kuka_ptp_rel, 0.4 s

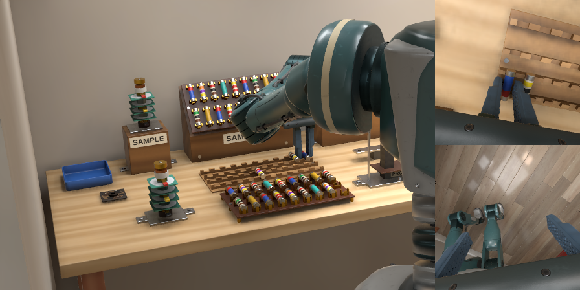R joints -6 118 27 128 124 -87 46, 306 -294 289, 0 0 -100, 0 -100 0, 110. L joints 43 50 -26 66 54 -97 42, 501 491 24, 0 -1 -100, -70 71 0, 17. Torso joints 371. Base. Camera -1017 -179 648, 81 48 -34, 49 -87 -7

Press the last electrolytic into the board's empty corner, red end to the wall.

L: PTP_REL {A1 -0.23, A2 -0.20, A3 -0.09, A4 -0.36, A5 -0.13, A6 0.51, A7 -0.13}
